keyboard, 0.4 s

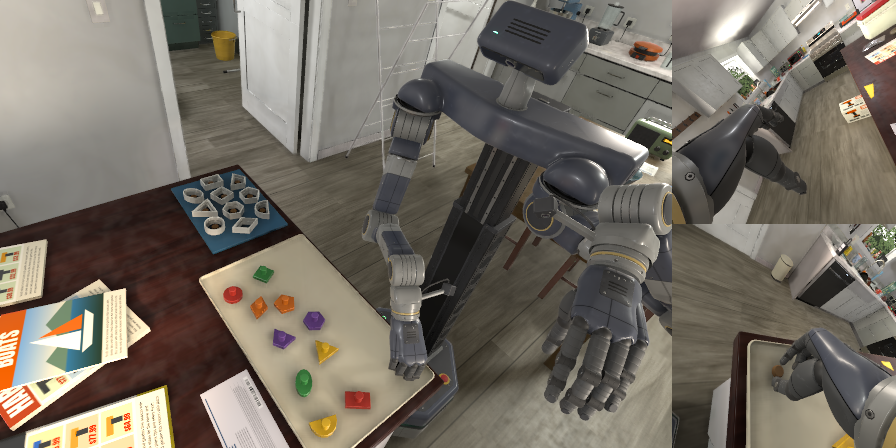R 253 800 418, 0 100 -2, 15 -2 -99, 12, tips 15 28 124, 15 66 125, 7 44 74, -10 40 66, -21 39 60. L 319 412 226, -22 91 -36, 47 42 78, 96, tips 15 12 123, 21 -106 124, 4 -106 125, -13 -107 122, -28 -104 102. Base. Camera 821, 8 67 74, 99 -12 0

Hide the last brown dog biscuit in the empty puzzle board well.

R> f3 x6 thumb 0 6 0 index 0 -6 0 middle 0 0 1 ring -1 0 0 little 1 1 0
